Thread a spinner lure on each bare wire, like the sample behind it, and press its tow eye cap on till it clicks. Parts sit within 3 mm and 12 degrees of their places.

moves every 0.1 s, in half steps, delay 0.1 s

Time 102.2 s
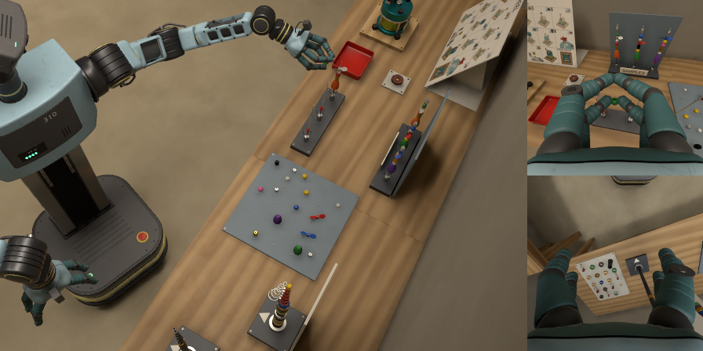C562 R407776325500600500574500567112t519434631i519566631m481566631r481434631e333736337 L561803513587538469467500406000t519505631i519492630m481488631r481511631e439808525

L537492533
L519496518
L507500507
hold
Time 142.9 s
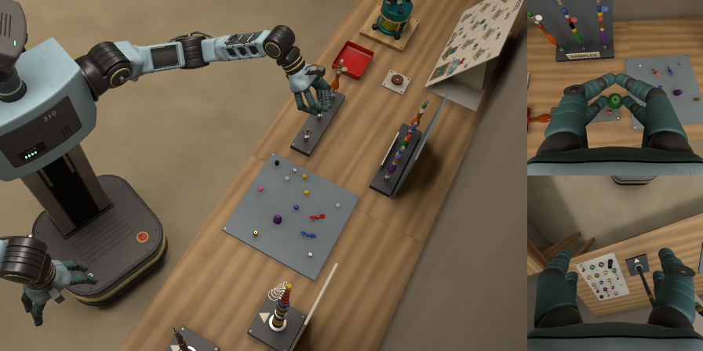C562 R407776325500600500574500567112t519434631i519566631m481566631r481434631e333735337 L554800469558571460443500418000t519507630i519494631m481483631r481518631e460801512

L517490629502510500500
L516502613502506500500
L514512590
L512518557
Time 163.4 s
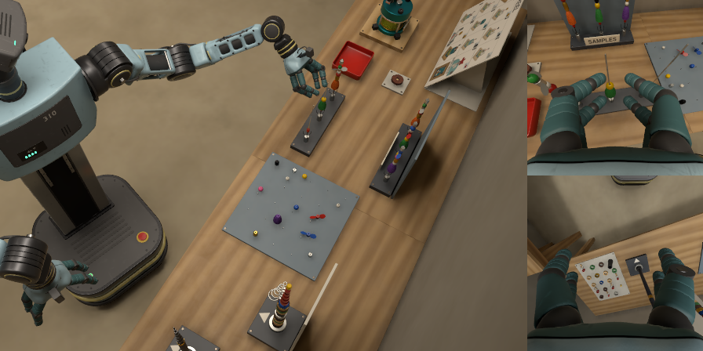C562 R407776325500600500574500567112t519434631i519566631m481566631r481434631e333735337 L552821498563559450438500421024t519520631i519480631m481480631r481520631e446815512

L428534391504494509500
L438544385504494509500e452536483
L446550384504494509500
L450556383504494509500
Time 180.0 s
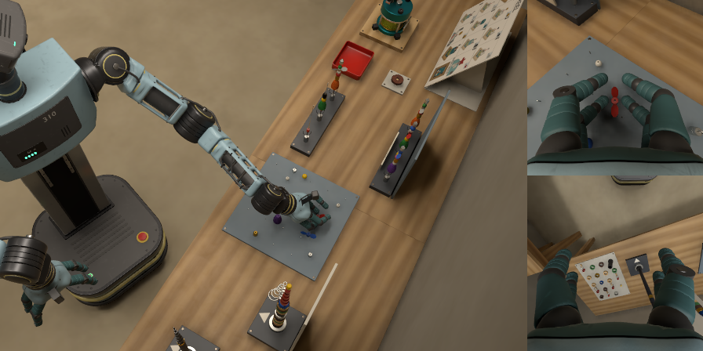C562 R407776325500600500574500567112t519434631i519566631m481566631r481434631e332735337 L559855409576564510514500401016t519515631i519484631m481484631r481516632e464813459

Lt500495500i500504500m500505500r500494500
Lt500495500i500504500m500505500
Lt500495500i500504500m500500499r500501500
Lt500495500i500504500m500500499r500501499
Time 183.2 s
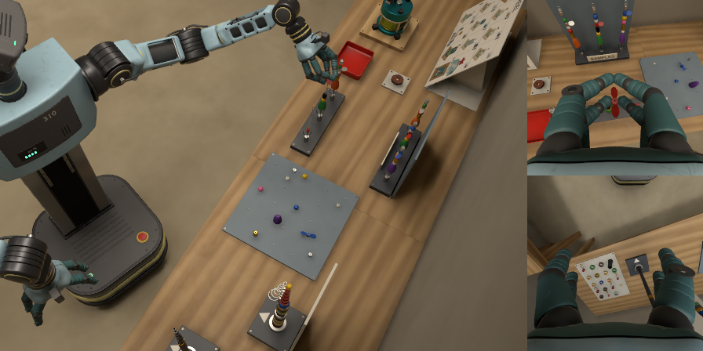C562 R407776325500600500574500567112t519434631i519566631m481566631r481434631e333735337 L560799495560564451437500422000t519505631i519492631m481488631r481512631e458798516

L501512527
hold
hold
Lt500498499i500503499
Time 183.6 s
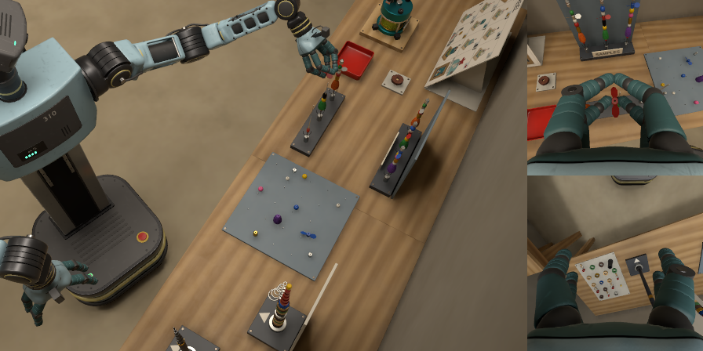C562 R407776325500600500574500567112t519434631i519566631m481566631r481434631e333735337 L560802500560564452437500422000t519505631i519492631m481488631r481512631e458798516

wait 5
L496498499
hold
hold
hold
L501498492
L505498483
L509500475
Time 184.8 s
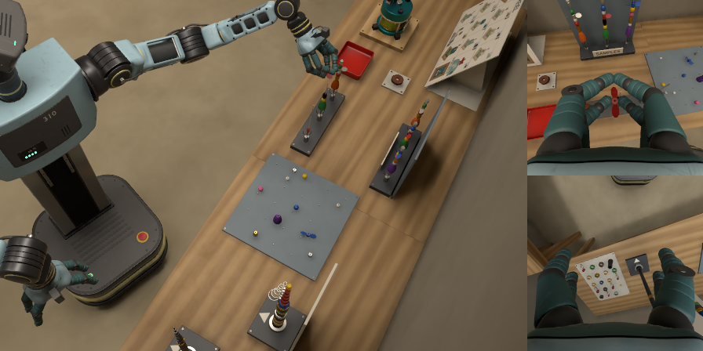C562 R407776325500600500574500567112t519434631i519566631m481566631r481434631e333735337 L560802500560564452437500422000t519505631i519492631m481488631r481512631e458798516

L509500473
L506502479
L503502486
L499504494
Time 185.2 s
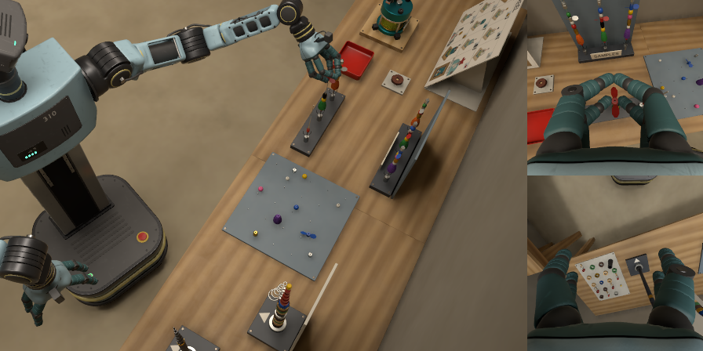C562 R407776325500600500574500567112t519434631i519566631m481566631r481434631e333735337 L562802496560564452437500422000t519505631i519492631m481488631r481512631e459797515

L496504497
L496506499e497498504
L496506499
L496506499
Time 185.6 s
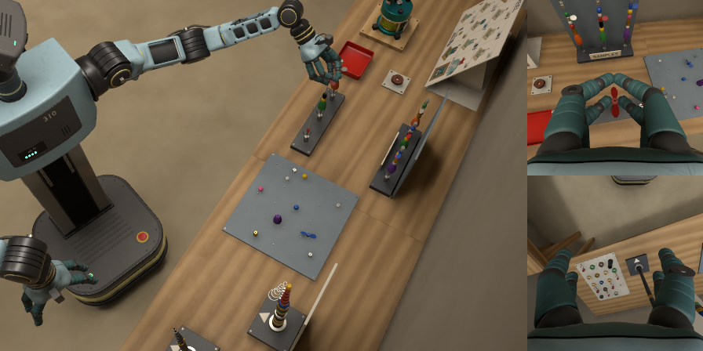C562 R407776325500600500574500567112t519434631i519566631m481566631r481434631e333735337 L563803495560564452437500422000t519505631i519492631m481488631r481512631e459798515

L496508499
L498512500
L498518502
L498530502i500503498
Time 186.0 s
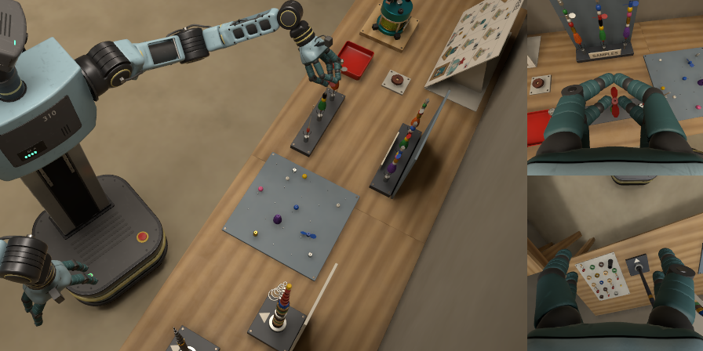C562 R407776325500600500574500567112t519434631i519566631m481566631r481434631e333735336 L563805494560564452437500422000t519505631i519492631m481488631r481512631e459798515

L496540501
L496548499
L496546499
L496536499
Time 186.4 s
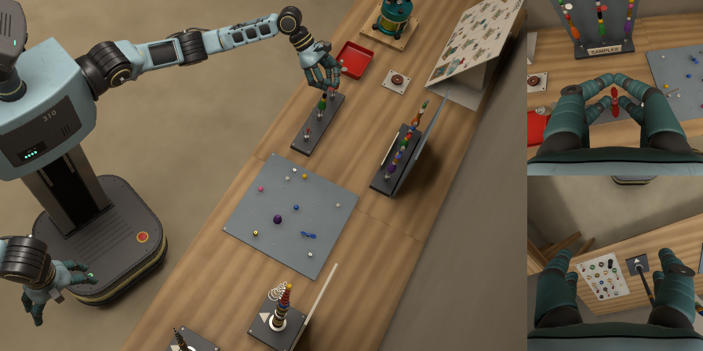C562 R407776325500600500574500567112t519434631i519566631m481566631r481434631e333735336 L563811495560564452437500422000t519505631i519491630m481488631r481512631e457801515

L496524501
L498512502
hold
L498500500
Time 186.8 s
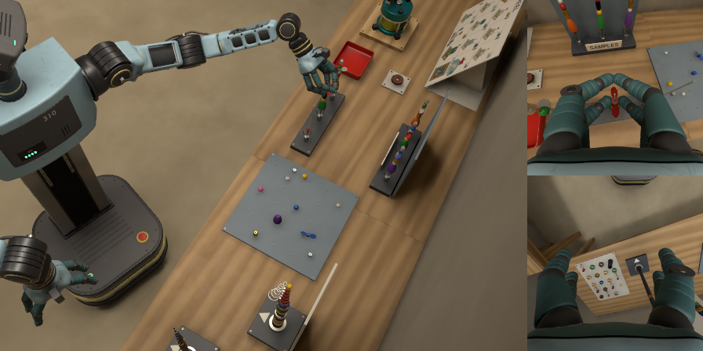C562 R407776325500600500574500567112t519434631i519566631m481566631r481434631e333735336 L562817495560564452437500422000t519505631i519491630m481488631r481512631e456803514

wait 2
Lt500500499i500502499m500504499r500496499
Lt500506500i500497500m500500499r500500499
Lt500513501i500491501m500495500r500505500
Lt500514501i500489501m500494500r500506500
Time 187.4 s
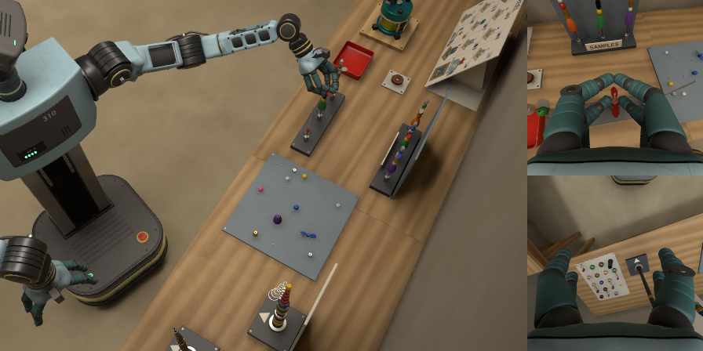C562 R407776325500600500574500567112t519434631i519566631m481566631r481434631e333735336 L563817495560564452437500422000t519506630i519491630m481488631r481512631e456803514

Lm500494501r500506501
Lt500504500i500496500
Lm500499500r500502500
Lt500499500
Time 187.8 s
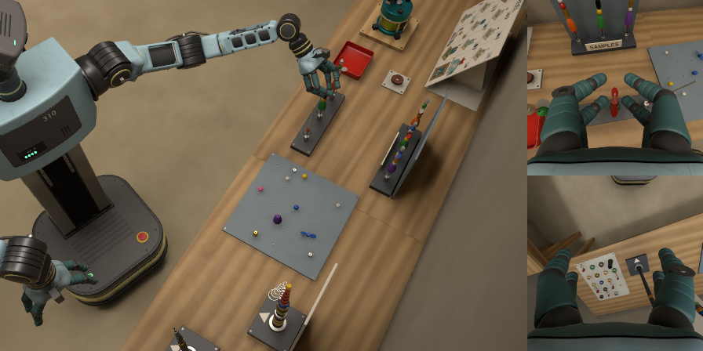C562 R407776325500600500574500567112t519434631i519566631m481566631r481434631e333735337 L563817495560564452437500422023t519520631i519481631m481481631r481519631e456803514

L496490499i500501500
L496478499
L498466487
L502456468
L505456438498500498500
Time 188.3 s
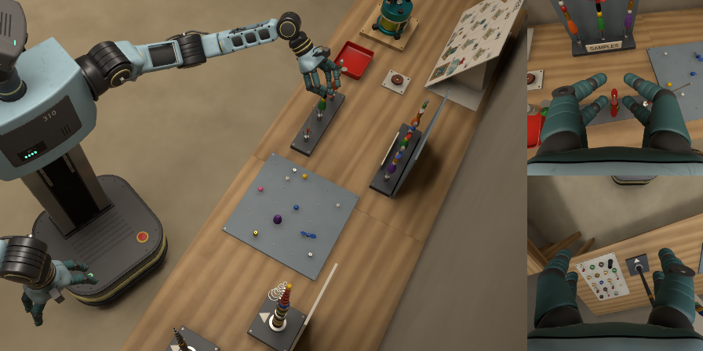C562 R407776325500600500574500567112t519434631i519566631m481566631r481434631e333735337 L563815494560564452437500422021t519519631i519482631m481482631r481519631e457802514

L509462408495498495500
L513472386494496491500e510500488
L512482376492496490500
L513492372490496488500
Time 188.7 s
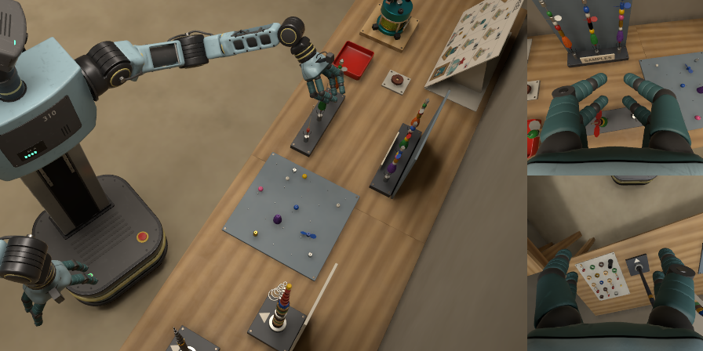C562 R407776325500600500574500567112t519434631i519566631m481566631r481434631e333735337 L565808479562562452439500421021t519519631i519482631m481482631r481519631e459801512

L513502372490496488500
L513512372490496488500
L513522374490496488500
L510532376490496488500
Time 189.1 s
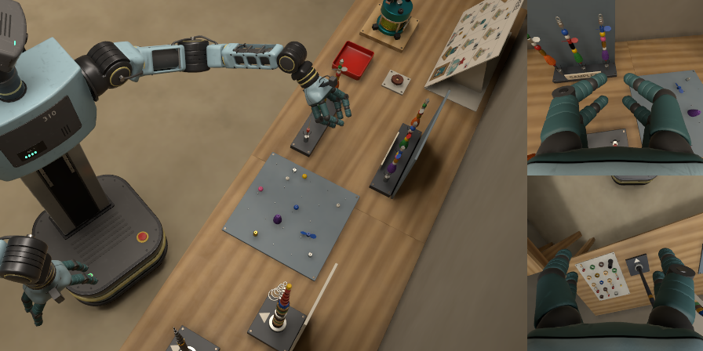C562 R407776325500600500574500567112t519434631i519566631m481566631r481434631e333735337 L568808460567556451441500419021t519519631i519482631m481482631r481519631e462802509

L512542378490496488500
L511554384492496488500
L510566390492496488500
L508580402492496486500
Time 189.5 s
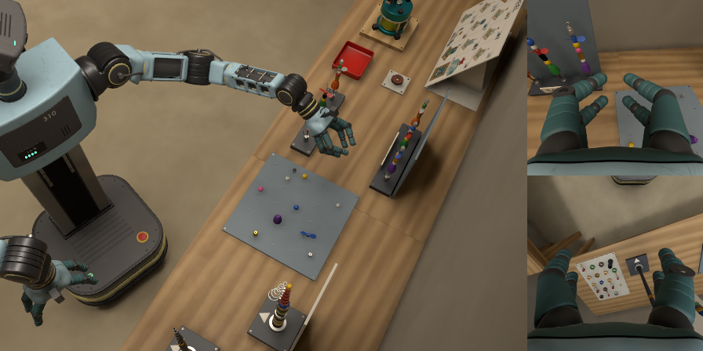C562 R407776325500600500574500567112t519434631i519566631m481566631r481434631e333735337 L571816437572549450443500418021t519519631i519482631m481482631r481519631e465808497

L506594414492496486500
L503606427492496486500
L500616443492494488500
L499614461494496491500
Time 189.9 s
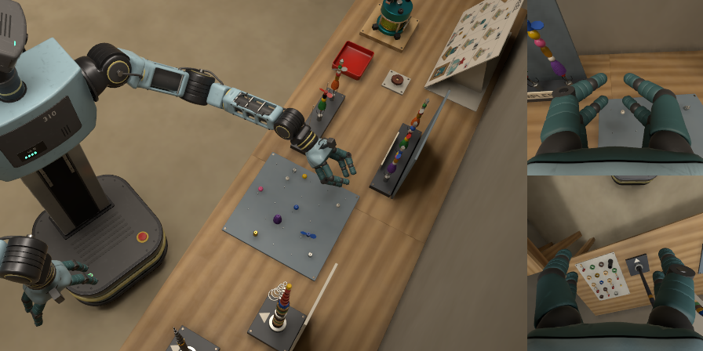C562 R407776325500600500574500567112t519434631i519566631m481566631r481434631e333734337 L573829424576542450445500417021t519519631i519482631m481482631r481519631e463814488

L498602477
L498578489
L496552497500498498500
L496528499
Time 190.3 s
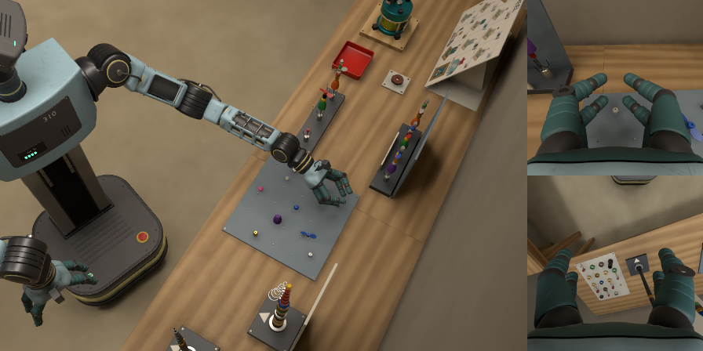C562 R407776325500600500574500567112t519434631i519566631m481566631r481434631e332734337 L573848419578538450446500416021t519519631i519482631m481482631r481519631e461818480

hold
hold
hold
hold
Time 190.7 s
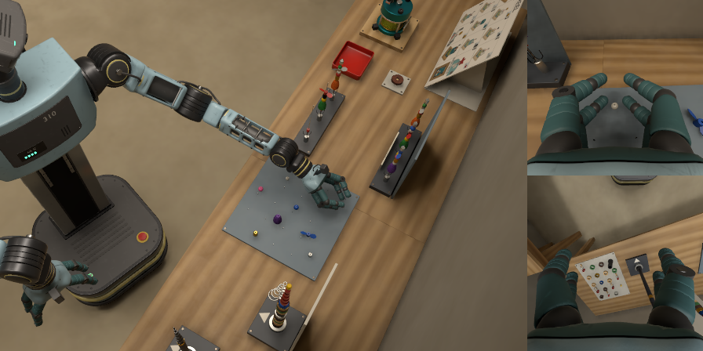C562 R407776325500600500574500567112t519434631i519566631m481566631r481434631e332734337 L573851419579538451447500415021t519519631i519482631m481482631r481519631e461818479

L498502500
L498508500
L498516500
L498522500
L498520500
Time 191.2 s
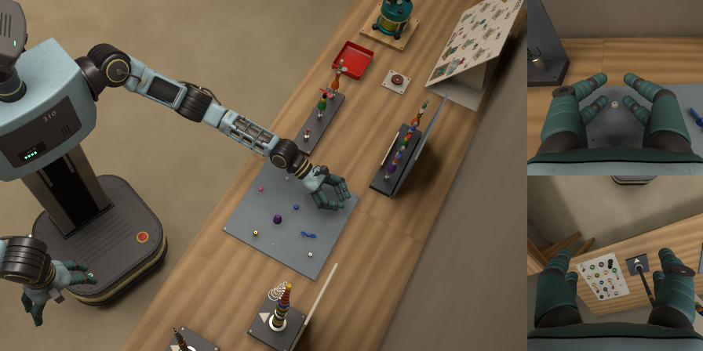C562 R407776325500600500574500567112t519434631i519566631m481566631r481434631e333734337 L573853419579538451447500415021t519519631i519482631m481482631r481519631e461818479

L498516502
hold
hold
hold
